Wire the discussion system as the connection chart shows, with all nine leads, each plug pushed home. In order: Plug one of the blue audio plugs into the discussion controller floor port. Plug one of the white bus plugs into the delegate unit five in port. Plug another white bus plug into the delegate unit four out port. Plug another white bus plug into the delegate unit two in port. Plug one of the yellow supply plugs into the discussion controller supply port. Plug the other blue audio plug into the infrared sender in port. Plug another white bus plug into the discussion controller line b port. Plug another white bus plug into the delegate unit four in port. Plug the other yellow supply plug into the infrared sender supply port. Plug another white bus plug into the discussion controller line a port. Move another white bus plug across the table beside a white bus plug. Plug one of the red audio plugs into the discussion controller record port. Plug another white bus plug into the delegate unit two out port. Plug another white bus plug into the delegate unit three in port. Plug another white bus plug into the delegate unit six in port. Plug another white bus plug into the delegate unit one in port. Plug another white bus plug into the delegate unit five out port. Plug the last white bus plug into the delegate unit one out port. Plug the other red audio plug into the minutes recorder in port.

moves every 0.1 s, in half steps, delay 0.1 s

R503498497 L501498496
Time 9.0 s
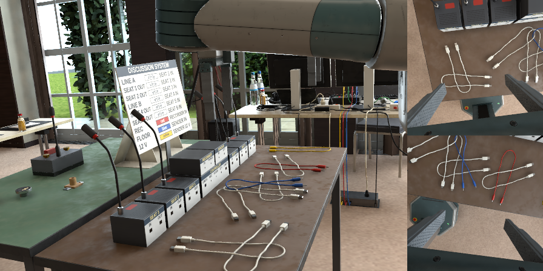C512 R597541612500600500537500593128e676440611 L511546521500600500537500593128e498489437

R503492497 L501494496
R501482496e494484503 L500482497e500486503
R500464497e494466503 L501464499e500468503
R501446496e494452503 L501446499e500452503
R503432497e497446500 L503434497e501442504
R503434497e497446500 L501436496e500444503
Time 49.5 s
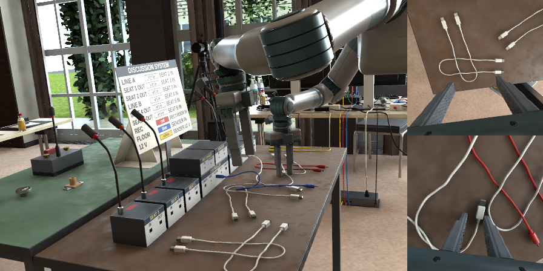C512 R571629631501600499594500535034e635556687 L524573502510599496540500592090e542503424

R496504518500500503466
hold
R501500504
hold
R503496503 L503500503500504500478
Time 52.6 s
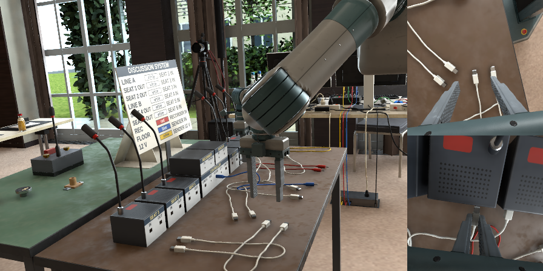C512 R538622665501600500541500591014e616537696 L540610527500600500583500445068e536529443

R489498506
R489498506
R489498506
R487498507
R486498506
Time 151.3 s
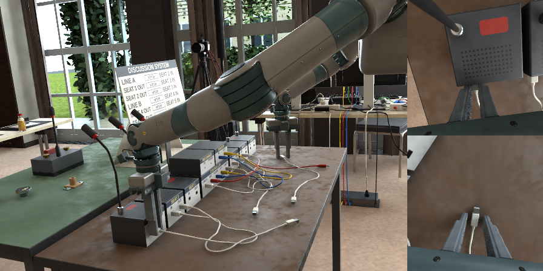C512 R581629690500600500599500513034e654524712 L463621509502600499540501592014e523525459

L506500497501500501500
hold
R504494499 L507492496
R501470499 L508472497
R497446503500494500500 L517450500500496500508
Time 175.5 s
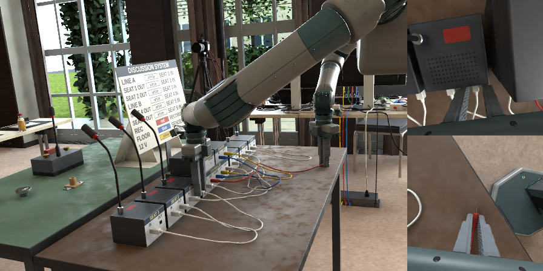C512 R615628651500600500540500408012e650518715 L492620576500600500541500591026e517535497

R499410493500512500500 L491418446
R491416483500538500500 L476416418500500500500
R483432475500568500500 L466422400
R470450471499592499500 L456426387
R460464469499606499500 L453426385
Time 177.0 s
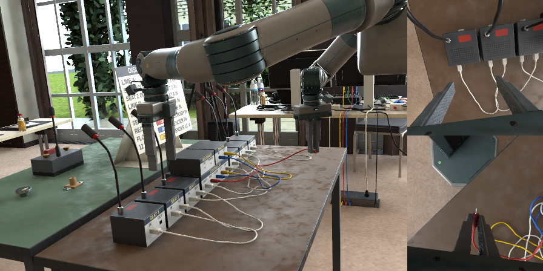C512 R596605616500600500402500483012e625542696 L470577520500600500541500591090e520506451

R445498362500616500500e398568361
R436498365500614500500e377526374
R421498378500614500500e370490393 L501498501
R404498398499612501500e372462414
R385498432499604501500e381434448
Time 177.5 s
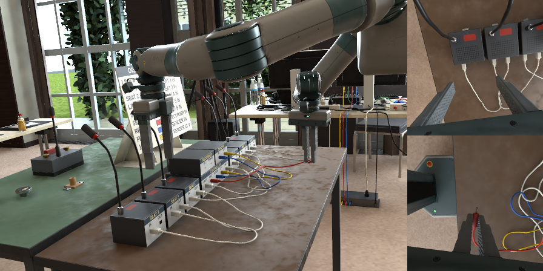C512 R585605587500600501421500561012e603556667 L469576518501600500541500591090e520505450

R368498466499596501500e408436469
R356496499499584501500e440452484
R352496517497574503500e464470488
R350496527497568503500e472478486
R352498531499564501500
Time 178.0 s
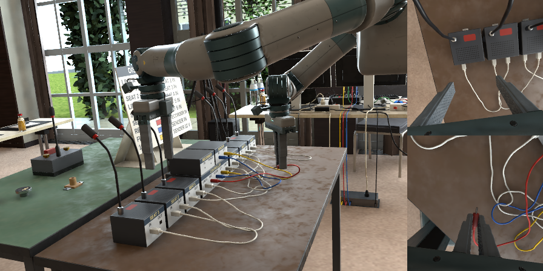C512 R557605580501600501477500597012e585546659 L469576518501600500541500591090e520505450

R349498534500564503500
R350498533500564503500
R359498533500560503500
R370500533500552503500
R390502532500538503500
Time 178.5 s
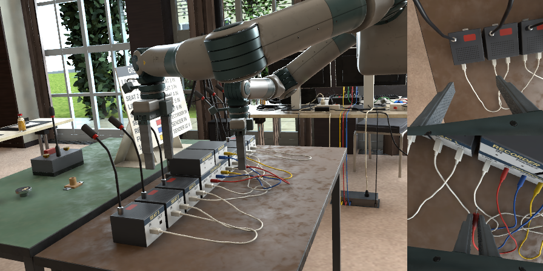C512 R526605585502600500523500597012e578542652 L469576518501600500541500591090e520505450

R410506532501524504500
R432506529
R449504526500506503500e480478486
R469500517500502503500
hold
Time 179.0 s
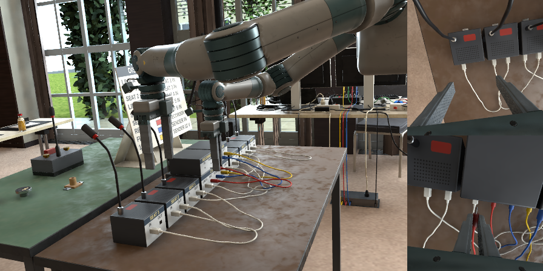C512 R507606591501600500541500591012e572538646 L469576518501600500541500591090e520505450

hold
hold
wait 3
R504498504 L503496503
L504496504
hold
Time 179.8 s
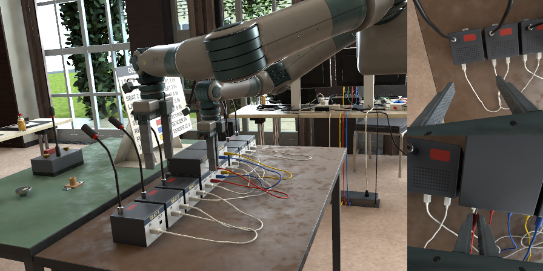C512 R505606592500600500541500591012e571537646 L469576518501600500541500591090e520505450

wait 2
L503498500
hold
R500498503
R496498504
R492496506
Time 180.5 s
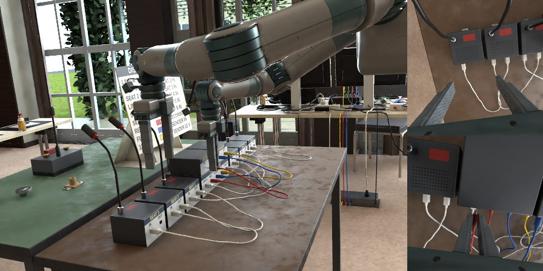C512 R505606593500600500541500591012e571537646 L469576518501600500541500591090e520505450

R490496507
R490496507
R490498507
R489498506
R487496507
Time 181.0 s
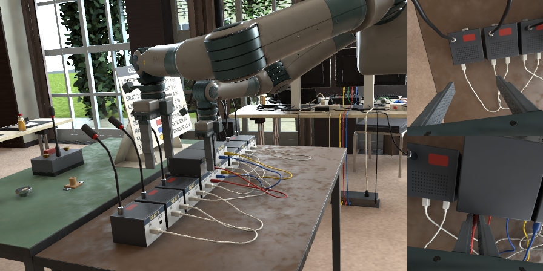C512 R503606594500600500541500591012e571536645 L469576518501600500541500591090e520505450

R485496507
R483498509
R483498509
R482498510
R482498510
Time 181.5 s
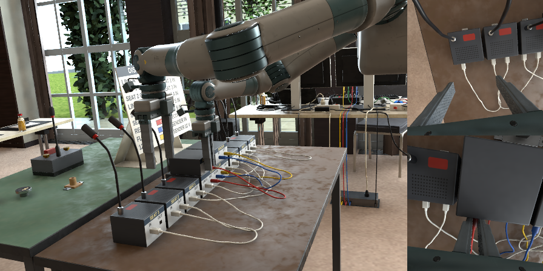C512 R501606595501600500541500591012e569535644 L469576518500600500541500591090e520505450

hold
hold
hold
R494498503
R501498501501500504514
hold
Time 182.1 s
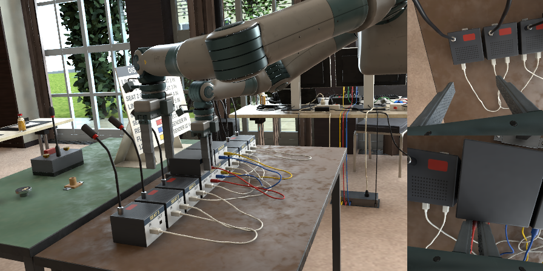C512 R500606595502600500541500591012e569534643 L469576518500600500541500591090e520505450

R503498500500500503500
hold
R506494500
R510472498
R516448504500500500508
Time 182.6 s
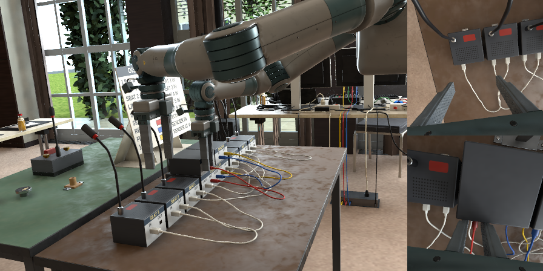C512 R500606595500600500541500591026e569535644 L469576518501600500541500591090e520505450

R527434527
R540432559
R549442593e532484596
R557452617e545484608
R561460629e555484612
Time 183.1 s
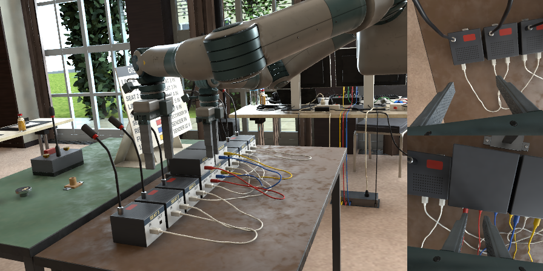C512 R505595602499600500541500591034e573533655 L469576518501600500541500591090e520505450

R564462632
R564464632
R564464632
R562464634
R562464634
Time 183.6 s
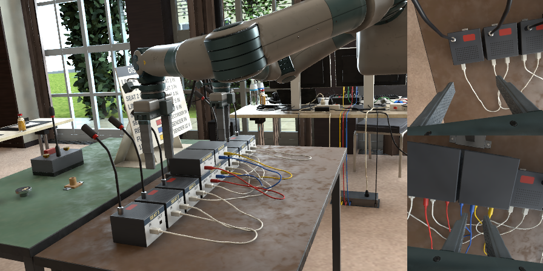C512 R518587629499600500541500591034e587530679 L469576518501600500541500591090e520505450

R564464635
R562464634501500499540e583464584
R561464629501500499540e582460577
R557466622501500499540
R549472601499500499517
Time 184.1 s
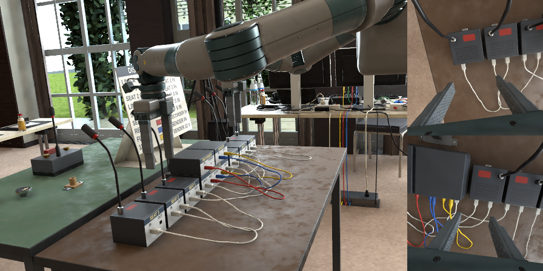C512 R530579657499600500541500591073e604523698 L469576518501600500541500591090e520505450

R538478579
R525488546
R512494522
hold
hold
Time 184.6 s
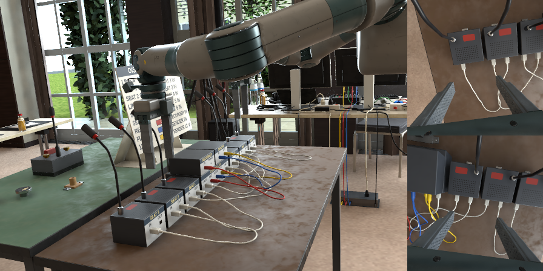C512 R537576672500600499541501591090e615519706 L469576518501600500541500591090e520505450

hold
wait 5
R503498497
hold
hold
hold
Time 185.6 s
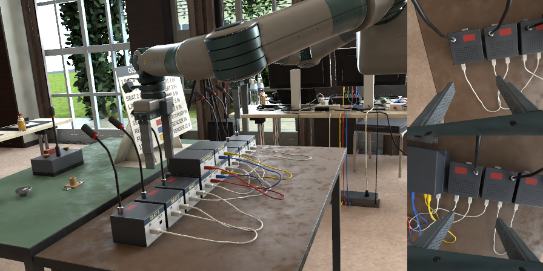C512 R537575672500600500541500591090e615519706 L469576518501600500541500591090e520505450

hold
hold
hold
hold
hold
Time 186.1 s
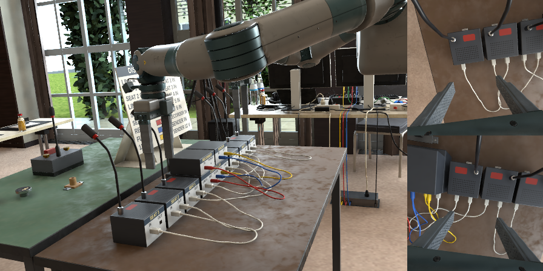C512 R537576672500600500541500591090e615519706 L469576518501600500541500591090e520505450

hold
hold
hold
hold
hold
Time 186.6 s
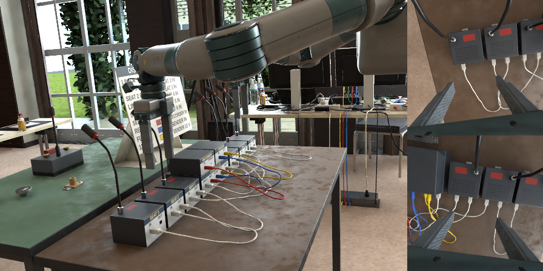C512 R537576672500600499541500591090e615519706 L469576518501600500541500591090e520505450

done
